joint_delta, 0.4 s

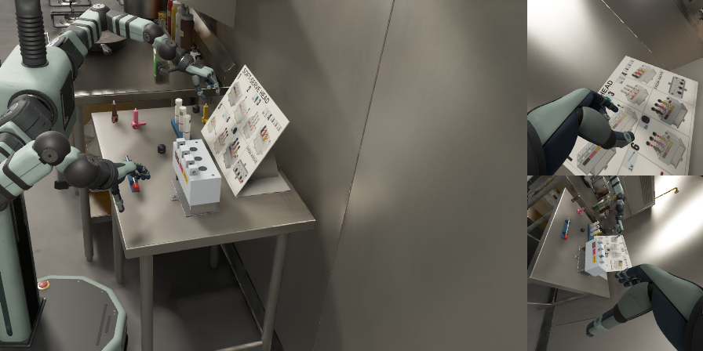R joints 128 102 92 110 84 -44 -136, 346 -380 1134, 33 18 -93, 31 91 29, 81, tips 13 -10 103, 18 89 104, 3 90 105, -11 90 102. L joints 126 81 57 121 29 11 -74, 528 270 1075, 39 -20 -90, -85 31 -43, 27, tips 12 -12 104, 12 -67 105, 5 -37 62, -8 -33 56. Torso joints 765. Base. Camera 501 -1496 1954, 11 82 -56, 99 -6 10

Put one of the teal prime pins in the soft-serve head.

R471501521504501504488500t500500500i500500500r500500500 L406429489492538504370500t500500500i500500500m499500500r500500499 T503 B500500500
